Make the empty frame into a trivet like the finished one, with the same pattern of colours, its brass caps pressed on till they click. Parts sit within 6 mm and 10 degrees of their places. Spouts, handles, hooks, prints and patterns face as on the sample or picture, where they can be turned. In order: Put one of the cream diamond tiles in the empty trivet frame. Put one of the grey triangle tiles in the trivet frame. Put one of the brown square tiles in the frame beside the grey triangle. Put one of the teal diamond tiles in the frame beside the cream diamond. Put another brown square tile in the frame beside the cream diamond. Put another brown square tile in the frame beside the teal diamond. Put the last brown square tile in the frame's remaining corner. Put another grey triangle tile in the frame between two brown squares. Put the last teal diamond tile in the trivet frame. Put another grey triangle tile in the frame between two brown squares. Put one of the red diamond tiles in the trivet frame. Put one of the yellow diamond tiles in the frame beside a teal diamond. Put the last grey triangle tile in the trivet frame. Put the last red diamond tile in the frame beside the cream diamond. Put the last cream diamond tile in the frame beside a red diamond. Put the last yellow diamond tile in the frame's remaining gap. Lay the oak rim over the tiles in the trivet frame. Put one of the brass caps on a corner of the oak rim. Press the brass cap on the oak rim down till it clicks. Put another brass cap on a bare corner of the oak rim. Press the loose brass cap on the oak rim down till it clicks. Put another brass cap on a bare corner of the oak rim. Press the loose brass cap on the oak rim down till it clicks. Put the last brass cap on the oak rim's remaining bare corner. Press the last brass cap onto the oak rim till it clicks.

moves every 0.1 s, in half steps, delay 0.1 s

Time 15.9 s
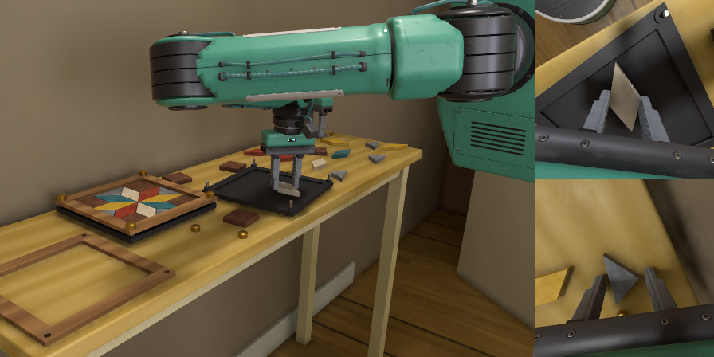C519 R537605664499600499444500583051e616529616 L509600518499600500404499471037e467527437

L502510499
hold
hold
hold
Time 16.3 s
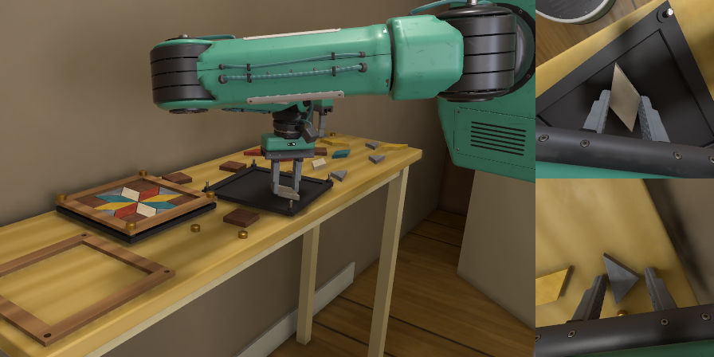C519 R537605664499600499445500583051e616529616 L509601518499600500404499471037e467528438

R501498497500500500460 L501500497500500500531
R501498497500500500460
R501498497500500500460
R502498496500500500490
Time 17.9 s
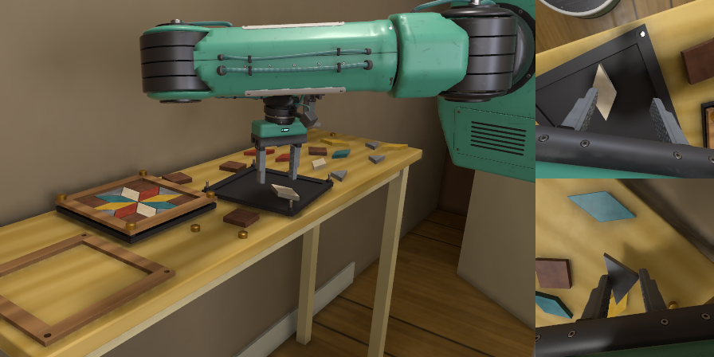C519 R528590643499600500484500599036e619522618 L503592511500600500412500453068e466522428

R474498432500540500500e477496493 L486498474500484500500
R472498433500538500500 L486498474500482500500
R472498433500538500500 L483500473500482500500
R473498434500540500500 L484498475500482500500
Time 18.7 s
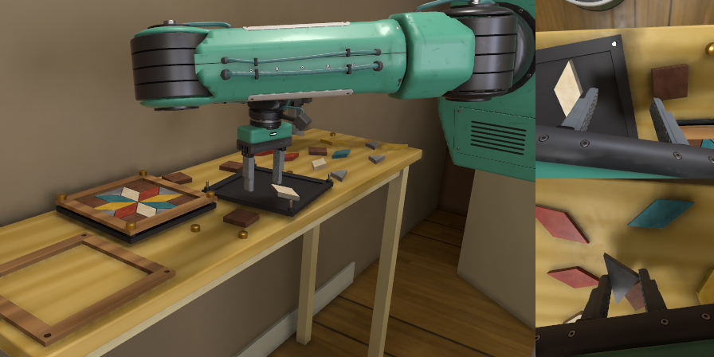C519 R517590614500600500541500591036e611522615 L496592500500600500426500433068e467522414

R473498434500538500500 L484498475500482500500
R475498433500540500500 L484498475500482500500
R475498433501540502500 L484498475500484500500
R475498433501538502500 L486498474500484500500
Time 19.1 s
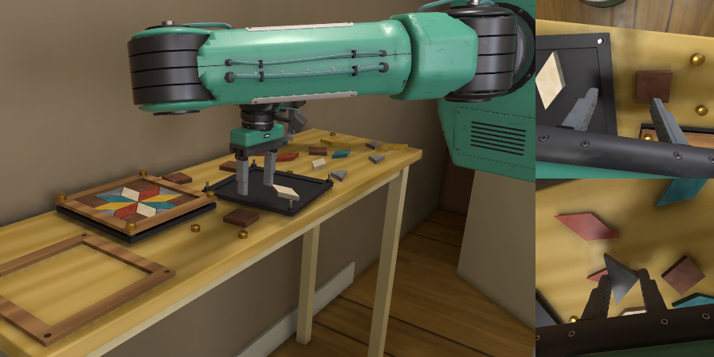C519 R511590600500600500565500576036e604521612 L492592495500600500436501423068e468522407

R473498434498538501500 L487500475500482500500
R473498434498540501500e460498478 L484500475499482503500
R473498434500540500500e455498474 L485498476498484501500
R473498434501540502500e458502474 L489498479500486500500
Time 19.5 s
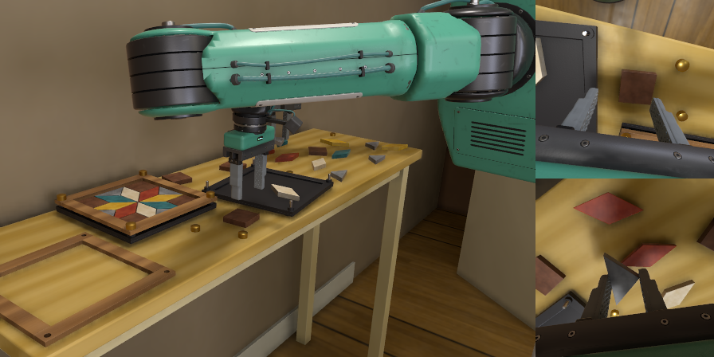C519 R505590586500600500584500554036e597522608 L488592490499600500446500416068e469522401

R475500433501540502500 L492506484500488500500
R475498433501538502500 L494518487500492500500e503506493
R473496434500538500500 L499518494500496500500
R473498434498540501500 L501510497
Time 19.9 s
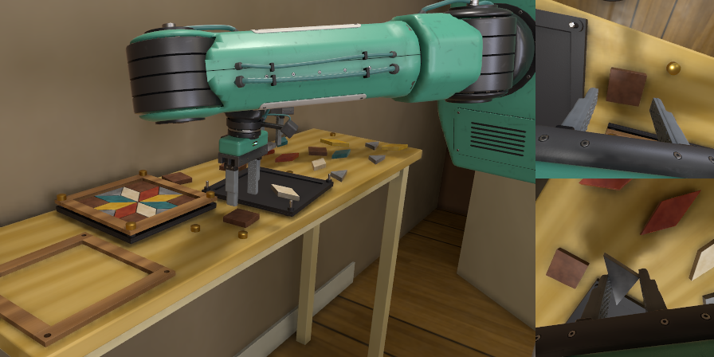C519 R499590572500600500596500528036e588522603 L486595486500600500452500412068e471522397

R475500433498540501500
R476498435499538503500
R476498435501538502500
R476498435501540502500e458502460 L503498501
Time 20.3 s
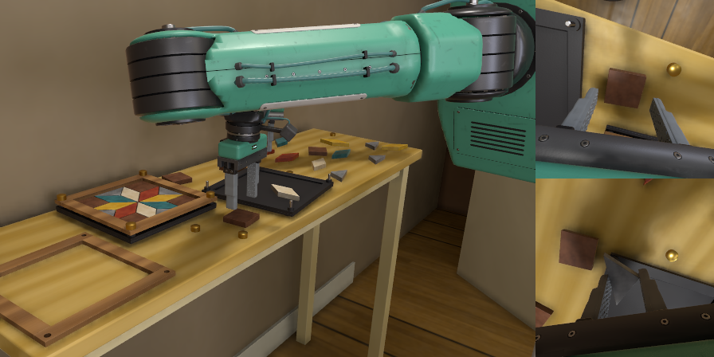C519 R493590558500600499600500499036e580524596 L486596486500600500453500412068e471522396

R475498433500540500500e455500455
R473498434498538501500
R475502438499536503500
R480512446501532502500
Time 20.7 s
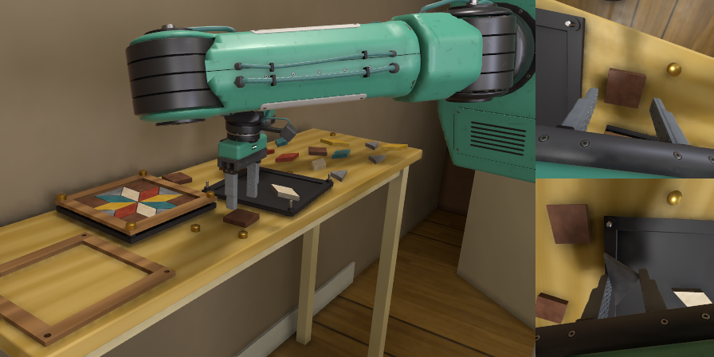C519 R486591542500600499595500467036e570525585 L486596486500600500453500412068e471522397

R485520457501526502500
R488526470500520500500
R494522483498512501500
R500512493
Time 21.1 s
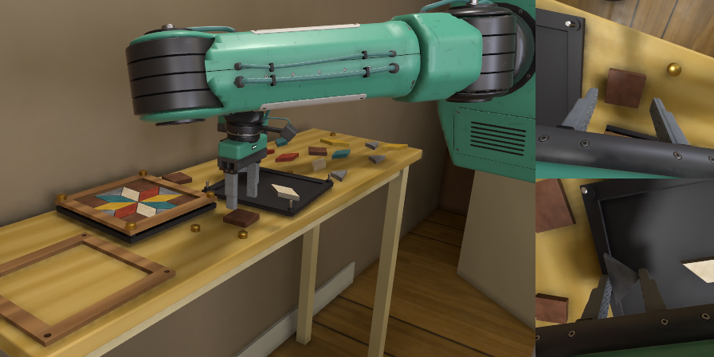C519 R484595535500600499589499454036e566528580 L486596486500600500453500412068e471522397

hold
hold
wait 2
L503498501
R505498504 L504498502
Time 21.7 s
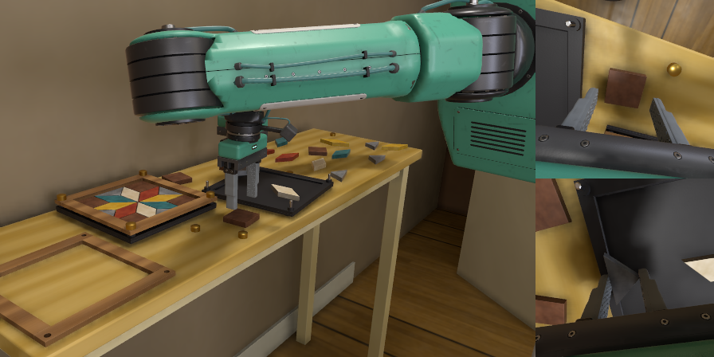C519 R483596535499600499588500453036e566529580 L486596486500600500453500412068e471522397

hold
L504498502
hold
hold
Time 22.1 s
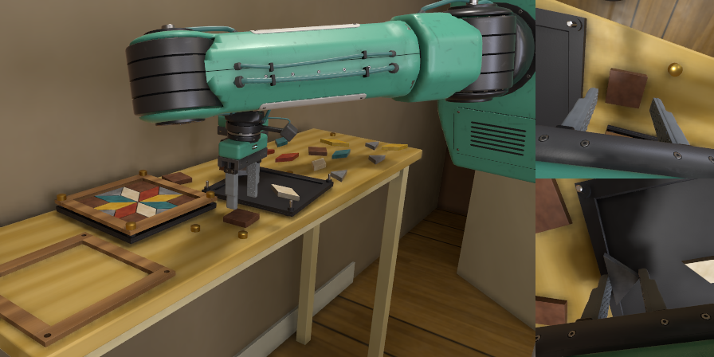C519 R484596535499600499588500453036e566529580 L486596487500600500453500412068e471522397

R504504500 L502514499
R506512501502500499500 L501528497500502500500
R506516501 L502532499
R504516500e496504493 L504528500
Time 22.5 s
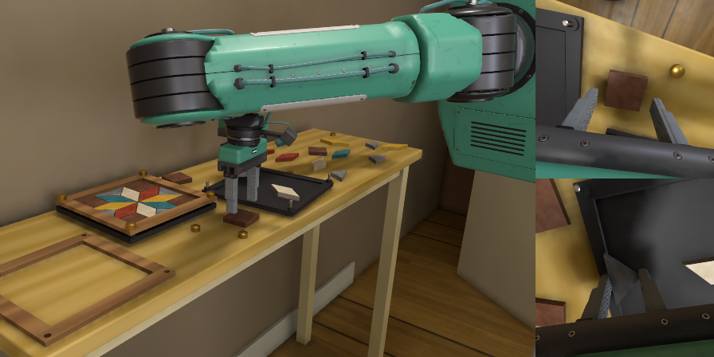C519 R484598535500600499588500453036e566530580 L486599486500600500452500412068e471524397

R503514498 L504520500
R503512501 L503512501
hold
hold
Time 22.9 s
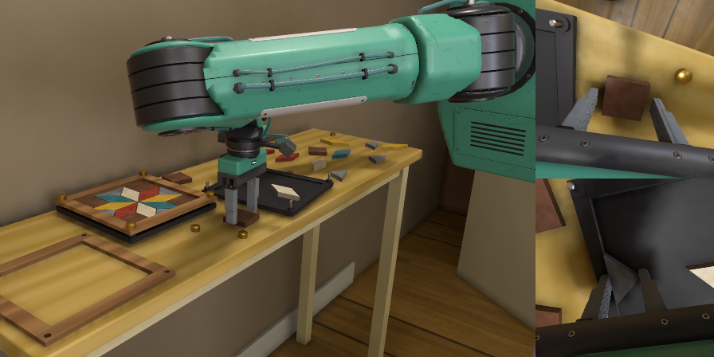C519 R484601535500600499588500453036e566530579 L486604486500600500452500412068e471526398

L502498499
hold
R502498499500500500516 L503498501501500502460
L503498501499500503460
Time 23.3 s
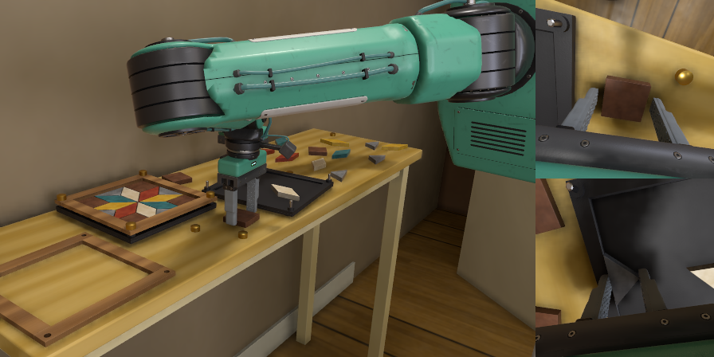C519 R484601535500600499588499453036e566531579 L486604486500600500452500412068e471526398

L503498501498500501460
L503498501500500500490
R503496501 L502496499500500500490
R503482501 L502482499500500500490
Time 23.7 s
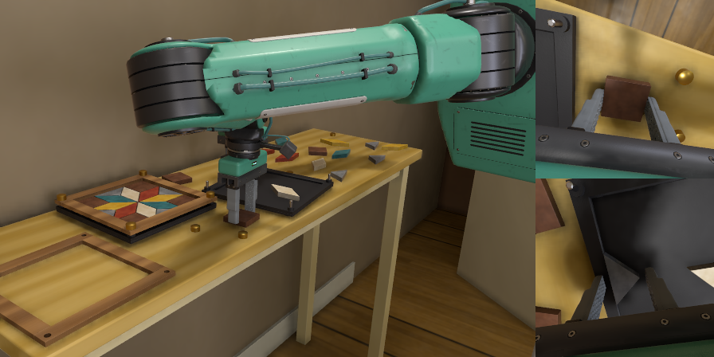C519 R484602535500600499588499453052e566531579 L486604486500600500452500412053e471526398

R504466502 L503464501
R508456516501498502500 L503454508
R514458534502494499500 L501450516
R519474557503490498500 L498452527e490476522
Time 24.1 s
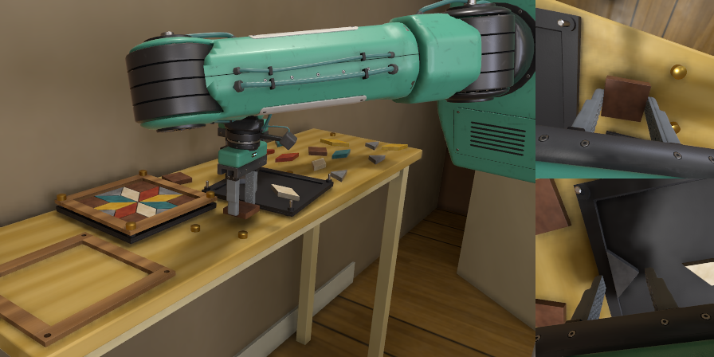C519 R484596536500600500589500454052e567528581 L486598487500600500452500412053e471524397

R522490573505486497500 L493458535e490480532
R526498590505484497500 L492474540
R529496600508482497500e534488540 L493490545
R531498603508482497500e537486540 L493498545
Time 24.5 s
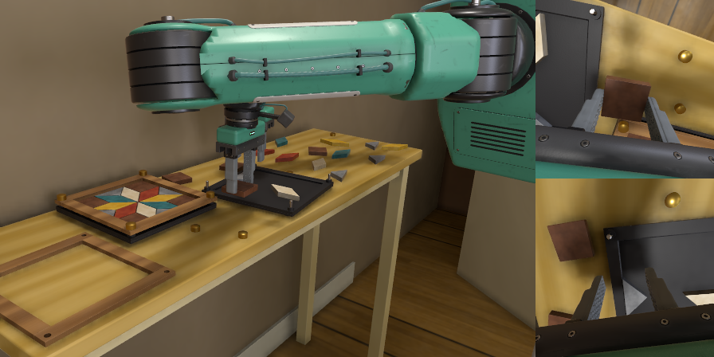C519 R488593551501600503593500462052e572525588 L484590494500600500452500412053e469520404

R530496604508482497500e538486538 L491498546
R530498601508482497500e536492534 L491498546
R529496602508482497500e536492532 L492498547
R530496604508482497500e538494531 L493498545
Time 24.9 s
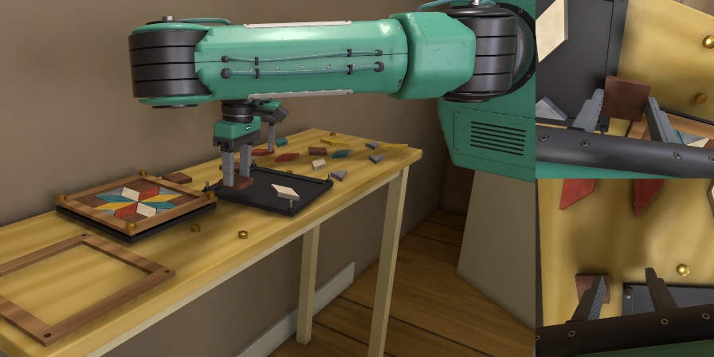C519 R494593573502600509597500475052e581522597 L482590503500600500452500412053e467521413

R530496604509482499500e537494529 L491496546500498500500
R530498601509482499500e535494525 L491496546
R529498602509480499500 L492498547
R529498602509480499500 L495508541
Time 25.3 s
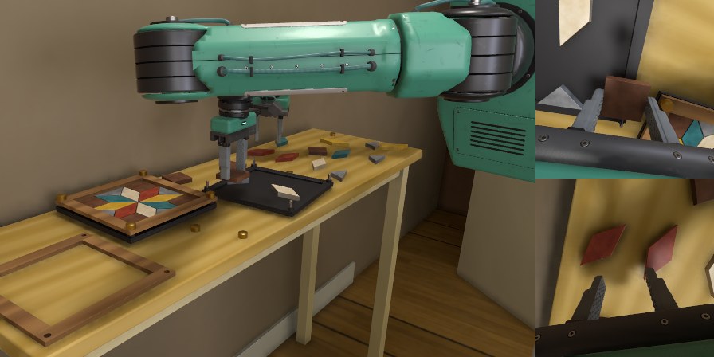C519 R499593595501599516599501489052e589520604 L480590513500600500453500412053e466521423

R530498601509482499500 L495516534
R529496602507482500500 L494524525
R528496601507482500500e528494515 L496526517
R526498590507484500500 L500516507
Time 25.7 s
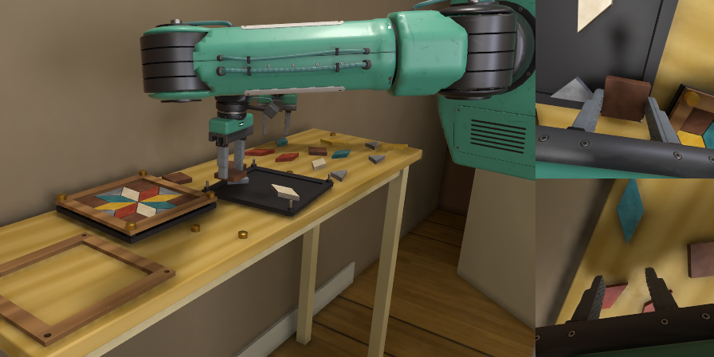C519 R504593617499598521600501503052e597520609 L478594521500600500453500412053e466523430

R522498576507486500500
R516510556506490501500
R513522539504492502500
R507518519503496501500
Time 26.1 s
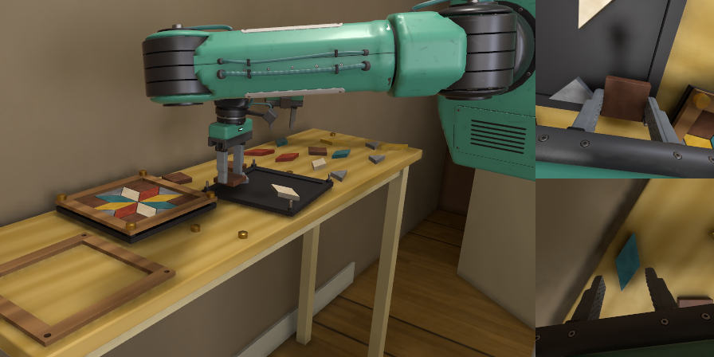C519 R508594634496597525599501513052e602520611 L478596522500600500453500412053e467524431

hold
hold
hold
hold
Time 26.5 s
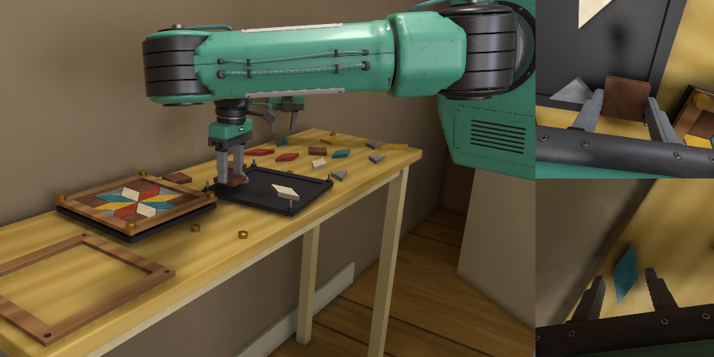C519 R509596637495596526599501515052e603521612 L478596522500600500453500412053e467524431

hold
R502516499 L502506499
R501530497500502500500 L502514499
R501534497 L502518499
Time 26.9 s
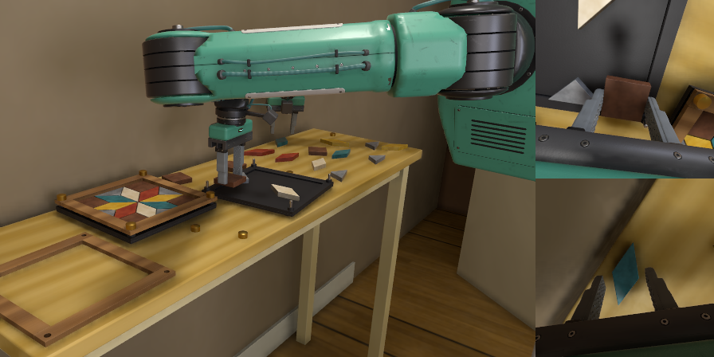C519 R509599637495596526599501515052e603522611 L478597522500600500453500412053e467524431

R502528499 L502516499
R503520498 L502514499501498502500
R503512498 L502510499
L502506499
